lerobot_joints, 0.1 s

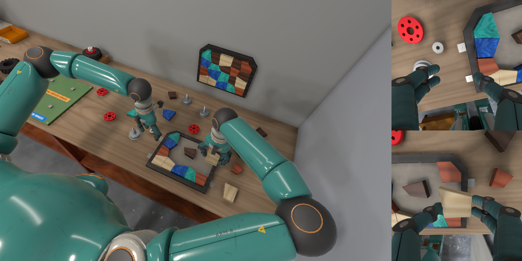R joints 128 85 -106 114 107 -75 138, 449 -278 970, 2 1 -100, 3 -100 -1, 47, tips 0 -32 145, 12 32 146, -12 31 146. L joints 121 42 -85 100 -75 81 -26, 441 -3 964, 0 -1 -100, -31 -95 1, 58, tips 0 38 145, 12 -37 146, -12 -37 147. Torso joints 435. Base. Camera 98 -312 1610, 55 18 -81, 41 -91 7
{"right_j1.pos": 127.8, "right_j2.pos": 85.0, "right_j3.pos": -106.4, "right_j4.pos": 114.2, "right_j5.pos": 107.4, "right_j6.pos": -74.9, "right_j7.pos": 137.8, "right_grip.pos": 37, "right_thumb_x.pos": 0.0, "right_thumb_y.pos": -32.1, "right_thumb_z.pos": 145.3, "right_index_x.pos": 11.5, "right_index_y.pos": 32.0, "right_index_z.pos": 146.4, "right_middle_x.pos": -11.5, "right_middle_y.pos": 31.4, "right_middle_z.pos": 146.4, "left_j1.pos": 120.7, "left_j2.pos": 41.6, "left_j3.pos": -85.4, "left_j4.pos": 99.9, "left_j5.pos": -75.0, "left_j6.pos": 80.7, "left_j7.pos": -26.0, "left_grip.pos": 46, "left_thumb_x.pos": 0.0, "left_thumb_y.pos": 38.3, "left_thumb_z.pos": 145.3, "left_index_x.pos": 11.5, "left_index_y.pos": -37.0, "left_index_z.pos": 146.4, "left_middle_x.pos": -11.5, "left_middle_y.pos": -37.0, "left_middle_z.pos": 146.7, "t1.pos": 434.9, "forward.pos": 0.0, "left.pos": 0.0, "turn_left.pos": 0.0}

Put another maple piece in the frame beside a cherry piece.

{"right_j1.pos": 129.6, "right_j2.pos": 86.3, "right_j3.pos": -109.5, "right_j4.pos": 120.9, "right_j5.pos": 105.9, "right_j6.pos": -72.1, "right_j7.pos": 142.5, "right_grip.pos": 25, "right_thumb_x.pos": 0.0, "right_thumb_y.pos": -20.4, "right_thumb_z.pos": 142.3, "right_index_x.pos": 11.5, "right_index_y.pos": 22.4, "right_index_z.pos": 144.5, "right_middle_x.pos": -11.5, "right_middle_y.pos": 22.9, "right_middle_z.pos": 144.6, "left_j1.pos": 120.9, "left_j2.pos": 41.6, "left_j3.pos": -85.4, "left_j4.pos": 99.9, "left_j5.pos": -75.0, "left_j6.pos": 80.8, "left_j7.pos": -26.0, "left_grip.pos": 46, "left_thumb_x.pos": 0.0, "left_thumb_y.pos": 38.0, "left_thumb_z.pos": 145.3, "left_index_x.pos": 11.5, "left_index_y.pos": -36.8, "left_index_z.pos": 146.4, "left_middle_x.pos": -11.5, "left_middle_y.pos": -37.4, "left_middle_z.pos": 146.7, "t1.pos": 434.1, "forward.pos": 0.1, "left.pos": 0.0, "turn_left.pos": 0.0}
